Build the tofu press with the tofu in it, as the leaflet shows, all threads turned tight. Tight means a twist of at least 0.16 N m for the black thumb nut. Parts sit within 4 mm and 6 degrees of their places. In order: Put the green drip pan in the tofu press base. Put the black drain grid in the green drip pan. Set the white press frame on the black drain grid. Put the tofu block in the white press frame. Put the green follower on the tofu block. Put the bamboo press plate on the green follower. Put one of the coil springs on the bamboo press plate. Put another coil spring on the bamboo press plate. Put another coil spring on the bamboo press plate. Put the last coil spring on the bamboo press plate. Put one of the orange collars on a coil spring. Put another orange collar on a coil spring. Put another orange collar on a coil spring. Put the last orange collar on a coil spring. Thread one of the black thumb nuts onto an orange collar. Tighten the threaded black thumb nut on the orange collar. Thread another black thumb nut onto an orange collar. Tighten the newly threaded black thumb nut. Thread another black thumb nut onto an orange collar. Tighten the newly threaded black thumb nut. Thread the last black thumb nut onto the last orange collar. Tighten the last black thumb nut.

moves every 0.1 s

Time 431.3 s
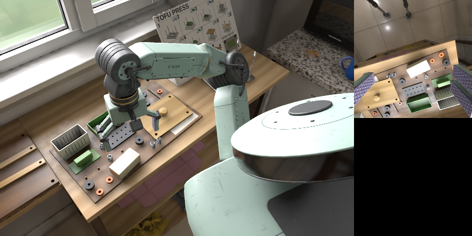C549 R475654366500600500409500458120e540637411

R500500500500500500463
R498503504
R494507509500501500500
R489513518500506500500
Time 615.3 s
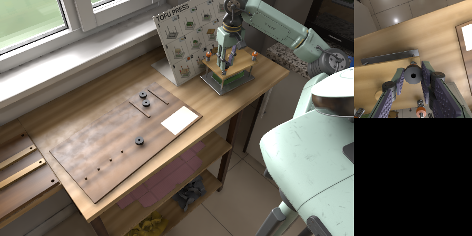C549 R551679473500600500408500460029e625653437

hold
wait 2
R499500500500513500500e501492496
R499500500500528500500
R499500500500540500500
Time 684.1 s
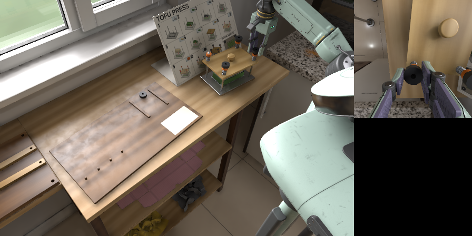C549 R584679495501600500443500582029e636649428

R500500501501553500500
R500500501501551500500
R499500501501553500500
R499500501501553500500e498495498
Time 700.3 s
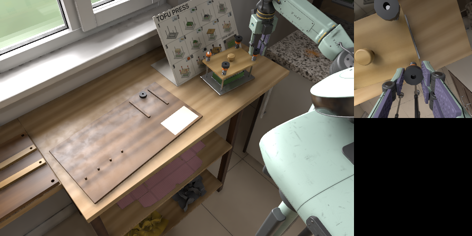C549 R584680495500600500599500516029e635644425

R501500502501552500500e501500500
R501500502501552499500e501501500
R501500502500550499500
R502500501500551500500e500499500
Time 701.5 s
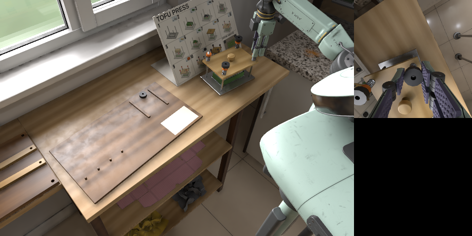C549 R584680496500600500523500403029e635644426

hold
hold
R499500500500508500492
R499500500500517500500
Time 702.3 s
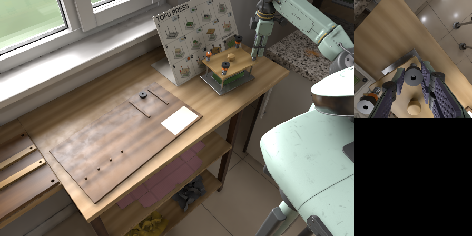C549 R584680496500600500499500400028e635645426

hold
R498500500500501500510
hold
hold
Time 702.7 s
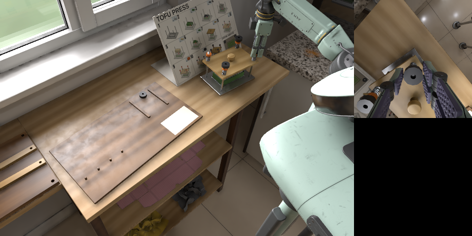C549 R583680496500600500498500400037e635645426

hold
R501499500
R500492500
R497483499
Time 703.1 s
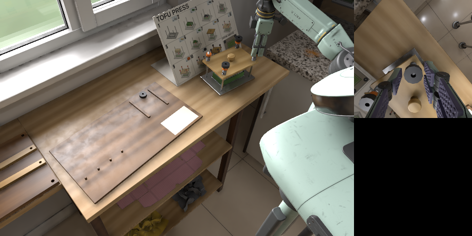C549 R583677496500600500498500400039e635644426

R490474497
R481469495500499500504
R467473492500493500500
R458483489500485500500
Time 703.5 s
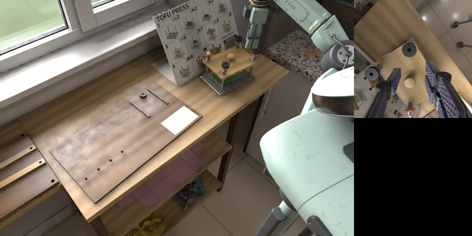C549 R573666493500600500505500400043e627639427

R457493489500476500500
R462500490500469500500
R466505491500466500500
R467507491500465500500e486512515
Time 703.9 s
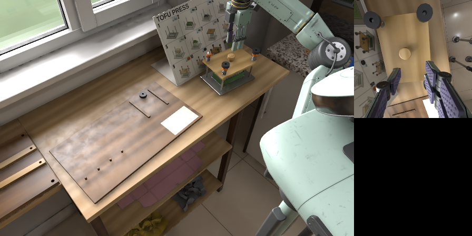C549 R556666488501600500551500414043e619639432

R468507492500466501500e486512515
R468508492499466501500
R467508491500465500500
R468509492500466500500
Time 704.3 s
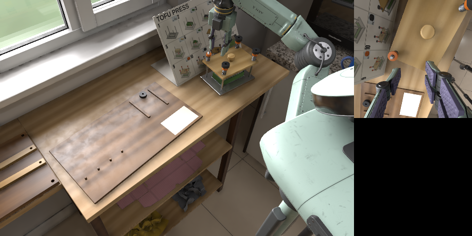C549 R543669484500600500584500446043e612644438

R468509492500466500500
R468509492500466501500
R467508491500466501500
R468508491500466500500
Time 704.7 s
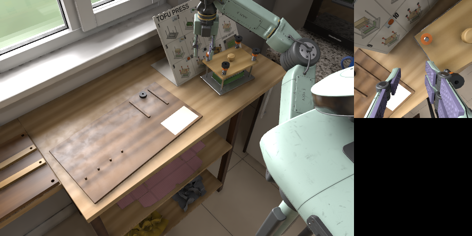C549 R527673480500600500600500502043e603648443

R468509491500465500500
R468509492500465501500
R468508492500466501500
R468508492500466500500
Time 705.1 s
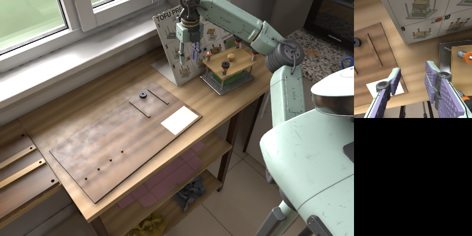C549 R515677477500600499588500547043e592651446

R467508491500466500500
R467509491500466501500
R467509492500465501500
R468508492501466500500e475500498
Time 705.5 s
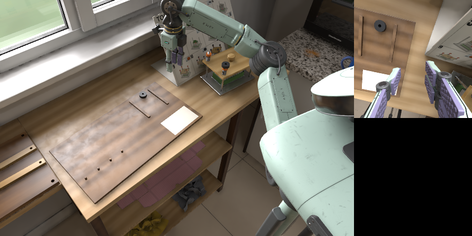C549 R499681472500600499547501588043e579655447

R468508491501466500500e475498496
R469508491500466501500
R469510492500466501500
R468512492500465500500
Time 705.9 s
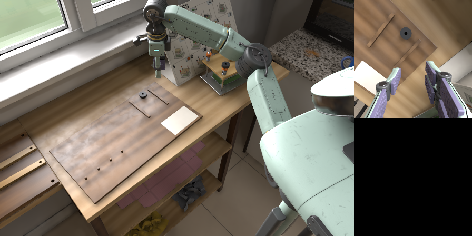C549 R486684469500600499503501600043e567656446

R468515492500465500500
R470519492500467501500
R473527493500473501500
R476533494501480501500
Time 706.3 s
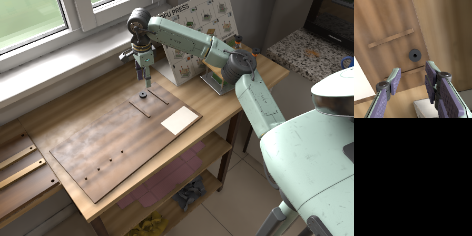C549 R472695465500600499452501588043e556661444

R484531496501490501500
R493523498
R499513499500500500500
hold
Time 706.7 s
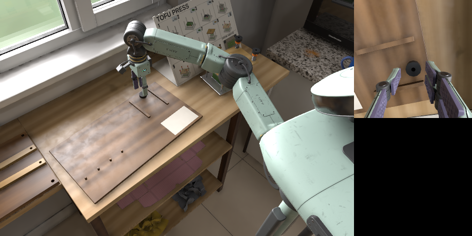C549 R469704464500600500447500585043e554666445

hold
hold
hold
R500504501
R500509501
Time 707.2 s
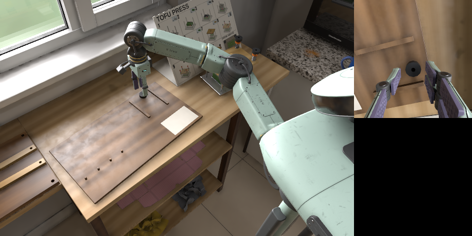C549 R469705464500600500448500585043e554666445

R501514501
R501516500
R500513500
R500509500
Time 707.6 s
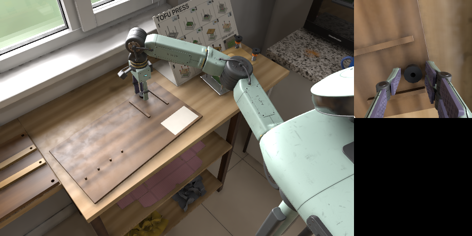C549 R469711464500600500448500585043e555669446

R500504500
hold
R500500500500500500480
hold
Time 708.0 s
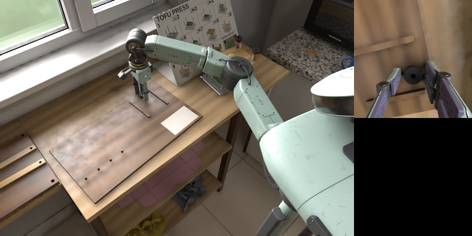C549 R469711464500600500448500585042e555670446

hold
hold
hold
hold
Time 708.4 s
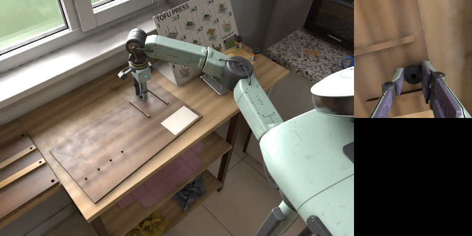C549 R469711464500600500448500585029e555670446

R500500500500500500492
hold
hold
hold
R500493500
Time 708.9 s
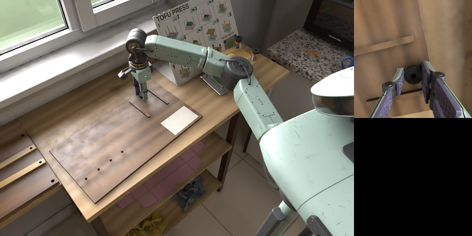C549 R469711464500600500448500585029e555670446

R502484501
R506474503
R512467505500499500500
R522465509500493500500
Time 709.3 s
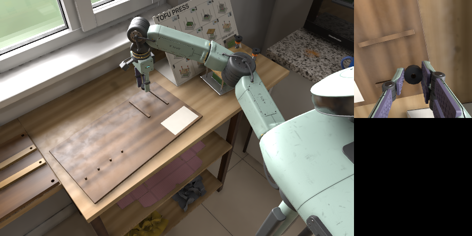C549 R473699466500600500446500584029e556665445

R531465514500486500500
R536470516500480500500e527484502
R540475518499475500500e531482501
R541480518499474499500
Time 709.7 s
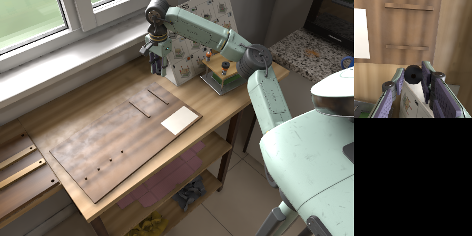C549 R490687474500600500422500562029e568657446

R543482519500474499500
R542483518500474500500
R543483519500474500500
R544483519500473499500
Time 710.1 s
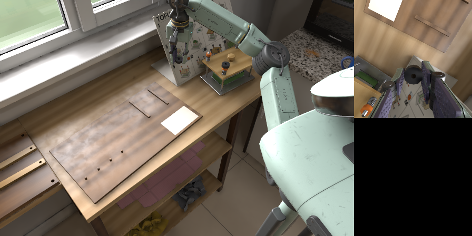C549 R506680481499600500405499531029e582655447

R544483519500473499500e527487495
R544483519500473499500e526486493
R542484518500475500500e523493495
R540490518500478500500e521498497
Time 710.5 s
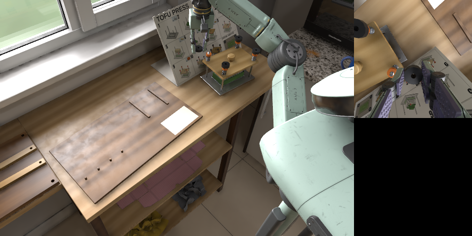C549 R527672490499600500401499488029e594651445

R536498516500484499500e520500497
R524507511500491499500
R511513505
R503510502
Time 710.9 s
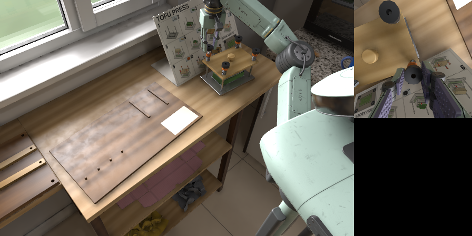C549 R536675495500600500403500476029e601652445

R501504500
hold
R500500500
hold
R500501500
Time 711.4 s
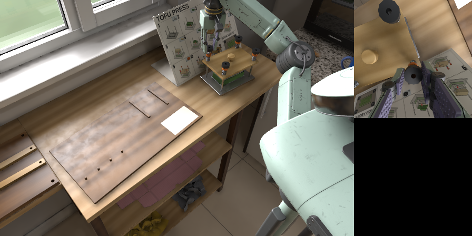C549 R536675495500600500403500476029e601653445

R500502500
R500504501
R500505501
R500505500
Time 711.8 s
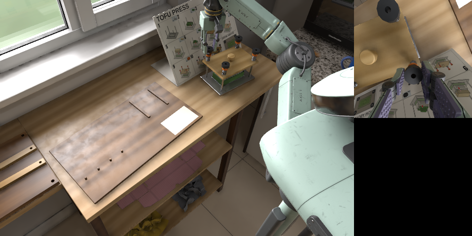C549 R536677495500600500403500476029e601653445

R500507500
R500507500
R500500500500500500500
R499500501
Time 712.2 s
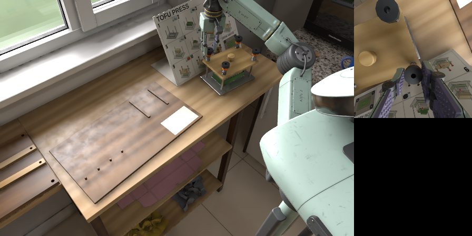C549 R536678494500600499403500476029e602654446

hold
hold
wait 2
R499500501501513500504
R499500501501527500500
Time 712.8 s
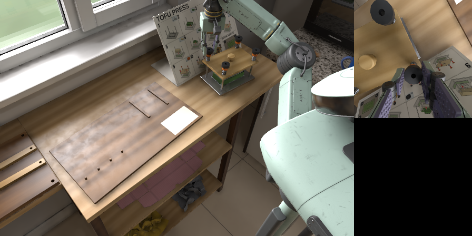C549 R536678494500600500401500490029e602654445

R499500501500539500500
R499500501500547500500
R499500501501552500500
R499500501501553500500
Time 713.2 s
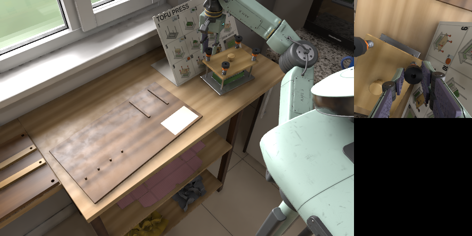C549 R536678494500600500418500557029e603651444

R500500501500552500500
R500500502500553500500
R500500502500553499500
R500500502500552499500
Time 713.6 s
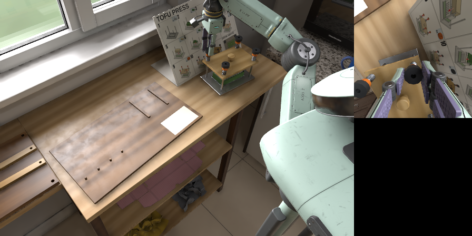C549 R536678494500600499472500596029e603648443

R500500502500553500500
R500500501500553500500
R500500501500553500500
R501500501500552499500
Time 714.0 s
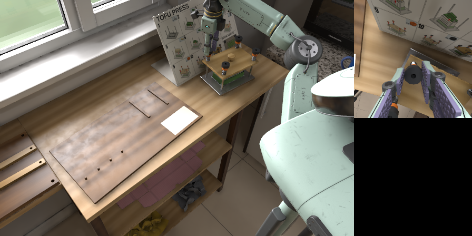C549 R536678494500600500557500582029e603644441

R501500501500552499500e499497498
R501500501500553500500
R501500501500552500500e500501501
R501500501500552499500e500503502
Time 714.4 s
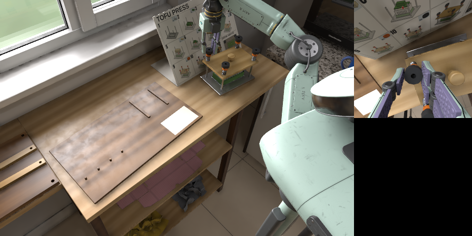C549 R536678495500600500599500517029e603643440

R501500501500553499500
R501500500500551500500e500499499
R501500500500552500500e500502501
R501500500500551499500
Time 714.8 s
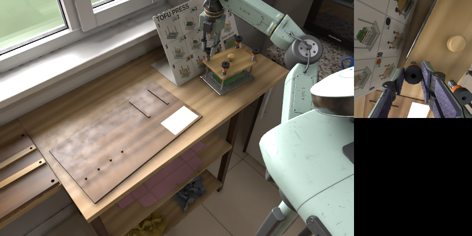C549 R536678495500600500582500442029e603643440

R501500500500552499500e500500500
R500500500500551500500
R500500500500544500500
R500500500500533500510
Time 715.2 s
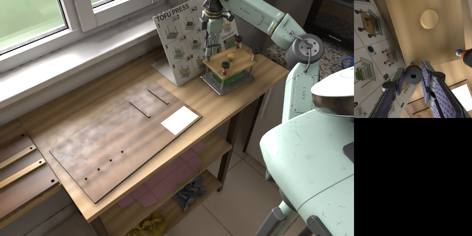C549 R536678495500600500526500403029e603642439

R500500500499518500509
hold
R500500500500501500500
R500500500500498500500
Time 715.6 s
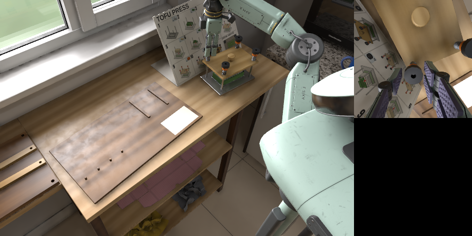C549 R536678495500600500515500401038e603641439

R500500500500487500500
R500500500500473500500
R500500500500461500500
R500500500500452500500e501512507
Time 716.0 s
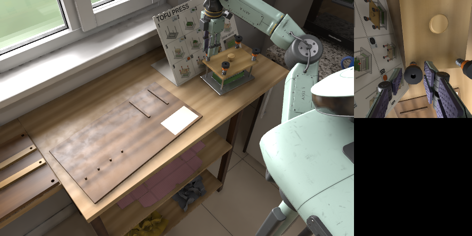C549 R536678495500600500549500413038e603643440

R500501500500448500500
R500501500500449500500
R500500500500449500500
R500500500500449500500
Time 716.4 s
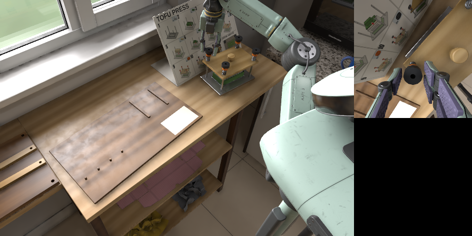C549 R536678495500600500599500484038e603648443

R500500500500449500500
R500500500500448500500
R500500500500448500500
R500500500500448500500
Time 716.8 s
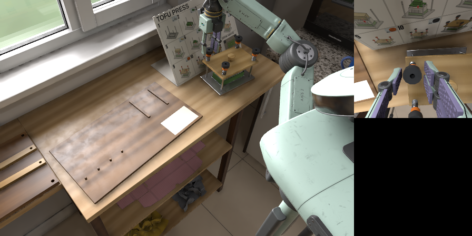C549 R536678495500600500586500551038e603651444

R499500500500449500500
R499500500500449500500
R500501500500448500500
R500500500500448500500e501499499
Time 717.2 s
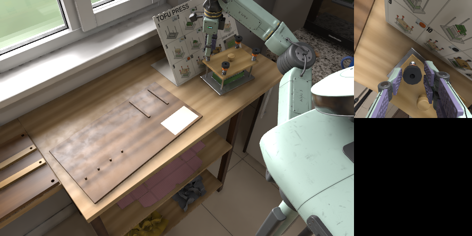C549 R536678495500600500525500597038e602654446

R500500500500450500500
R500499500500449500500
R500501500500447500500e500502501
R500500500500448500500e501495497
